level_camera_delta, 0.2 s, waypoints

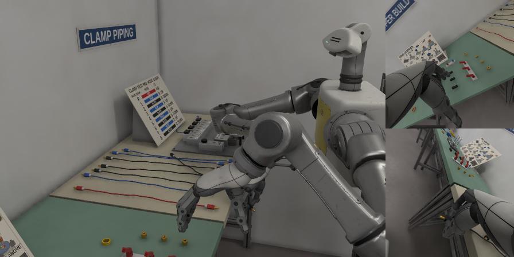R 179 626 1048, -9 99 11, -81 -1 -59, 0, tips 18 38 122, 19 61 124, 7 49 67, -11 47 60. L 41 418 636, 0 100 0, 98 0 -18, 104, tips 9 10 133, 25 -112 135, 7 -113 135, -11 -113 131. Base. Camera 1469, 0 32 95, 100 1 0

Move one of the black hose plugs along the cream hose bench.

R502518505503500501499t500507497i501494497m500500500r500500500 L500500500500500500500 B500500500
